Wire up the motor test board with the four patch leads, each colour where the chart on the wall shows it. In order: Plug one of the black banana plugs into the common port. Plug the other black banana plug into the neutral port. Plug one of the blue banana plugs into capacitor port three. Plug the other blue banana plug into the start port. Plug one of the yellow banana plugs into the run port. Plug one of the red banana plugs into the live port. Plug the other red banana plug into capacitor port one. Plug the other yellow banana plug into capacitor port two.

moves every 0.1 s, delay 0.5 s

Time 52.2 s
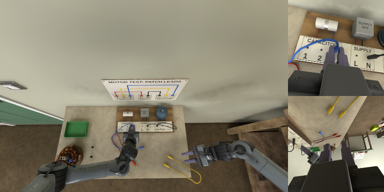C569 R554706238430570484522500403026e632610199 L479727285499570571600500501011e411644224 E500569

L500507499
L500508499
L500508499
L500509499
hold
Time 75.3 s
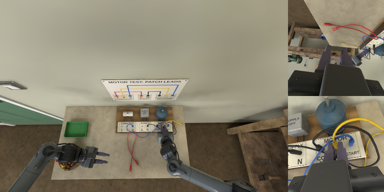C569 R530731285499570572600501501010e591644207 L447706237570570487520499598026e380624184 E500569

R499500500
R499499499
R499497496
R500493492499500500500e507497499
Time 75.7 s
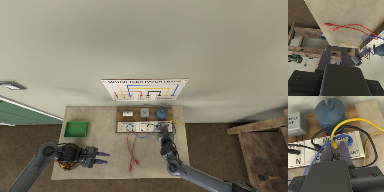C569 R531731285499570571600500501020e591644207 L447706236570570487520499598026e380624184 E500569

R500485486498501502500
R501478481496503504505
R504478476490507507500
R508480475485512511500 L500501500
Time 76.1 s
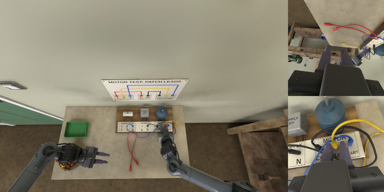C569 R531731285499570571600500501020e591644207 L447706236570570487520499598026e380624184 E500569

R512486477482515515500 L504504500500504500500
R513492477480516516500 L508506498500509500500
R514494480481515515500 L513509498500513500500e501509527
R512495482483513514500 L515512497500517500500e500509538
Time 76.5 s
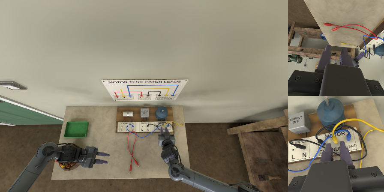C569 R531724279499573569600503499020e596642204 L447706237570570487520499598026e380624184 E500569

R511496483484512513500 L516514497500519501500e503509543
R511496483483512513500e497497480 L517515496500520501500e508511545
R511496482483512513500e500498492 L518516496500521500500e513512546
R512496482483513513500e503498501 L519516497500522500500e518512547
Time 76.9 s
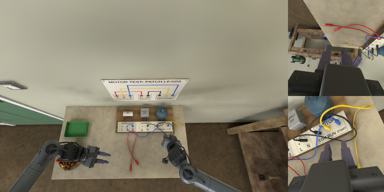C569 R535718268494588548595520474025e606635196 L449708236569570482526499597026e380626187 E500569

R513495480480515515500e503499503 L522518496500526501500e527511554
R514493476477517518500e505497504 L525521496500530501500e539511562
R515491475475518519500 L525522497500531500500e548507562
R516490475474519519500 L523521497500530500500e553502558
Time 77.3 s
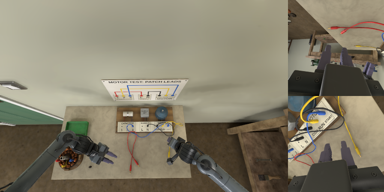C569 R540715260483595527582529451025e609631186 L456714234561570463552499585026e382630205 E500569

R514490476475519519500e513490502 L516516498500523501500e546499544
R513490477477517519500e517486503 L510510499500515501500e533498528
R509492483482513515500e512489502 L504505499500508501500e518498514
R506494490488509510500e508492502
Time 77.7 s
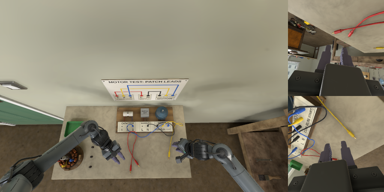C569 R546712251464593506561528426025e611630186 L466722233541570442582500558026e394635229 E500569

R502497495493505505500e506494502
hold
hold
R500500500
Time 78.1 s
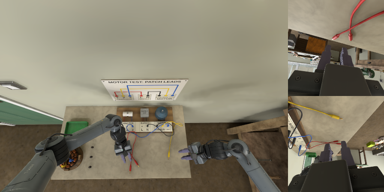C569 R552707240438578487532509406025e617625186 L473729232518570431597500526026e414635248 E500569

L500501499
L501503496
L502505492e501501500
L504510486e503501500
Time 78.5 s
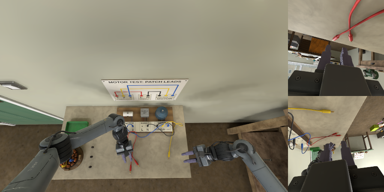C569 R554706238430570484522500403025e620622187 L474730232517571431597500524026e415635250 E500569

L506515480500501500500e506505496
L506517477e508508491
L505518479e508507489
L504516487
L502513493
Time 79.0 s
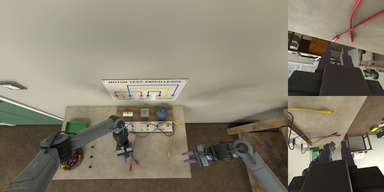C569 R554706238430570484523500403025e620622187 L474732230516571431597500523026e416635249 E500569

L501509497
L499507498
hold
hold
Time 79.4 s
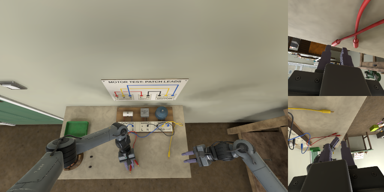C569 R554706238430570484523500403025e620622187 L477739220516570431597500523026e419638246 E500569

L500501500501500500474
hold
hold
hold
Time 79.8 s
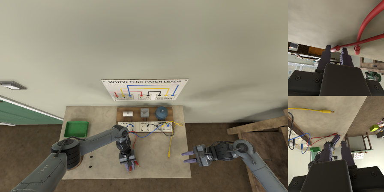C569 R554706238430570484523500403025e620622187 L477743219516570431597500523026e423640245 E500569

hold
hold
hold
hold
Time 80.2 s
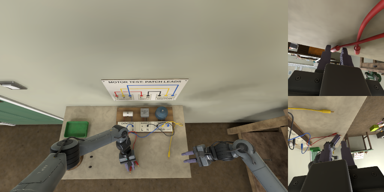C569 R554706238430570484523500403025e620622187 L477743219516571431597500523026e422640245 E500569

hold
hold
L500495500502501500500
L500487501504501500500
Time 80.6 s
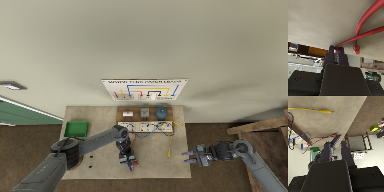C569 R554706238430570484523500403025e620622187 L477743219516571431597500523011e422640245 E500569

L501477505508501501500
L503471512513501502500
L508473526521502503500
L512477539527503503500
L516480547531504503500e497490515
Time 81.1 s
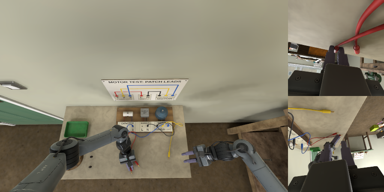C569 R554706238431570484523500403025e620622187 L477742219516572432598500522011e421639245 E500569

L517482552533504504500e505491517
L518482554534503504500e510495514
L518481555535503504500e509501504
L518479555535504504500e508503501
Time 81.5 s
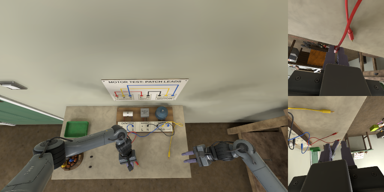C569 R554706238430570484523500403025e620622187 L479731225512585449598498520011e409636245 E500569

L518480552534504505500e513491519
L515487549532504504500e525475542
L511497545529503504500e536469548
L504511537524503503500e543475536
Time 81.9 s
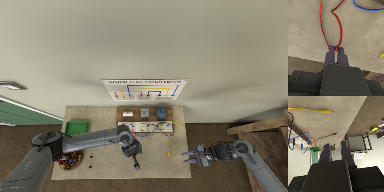C569 R554706238430570484523500403025e620622187 L486722248505600495599496513011e410632252 E500569

L501520526519503502500e542485521
L499521517512502501500e530496507
L500517509506501501500e519502499
L500512503
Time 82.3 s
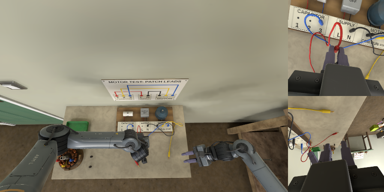C569 R554706238430570484523500403025e620622187 L494714271500589545600497505011e417628261 E500569

L501507500500500500500
L500503499
L500501499
hold
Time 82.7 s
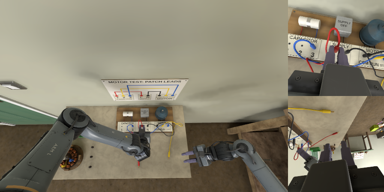C569 R554706238431570484523500403025e620622187 L495721284499572569600500501011e433621271 E500569

hold
hold
hold
hold
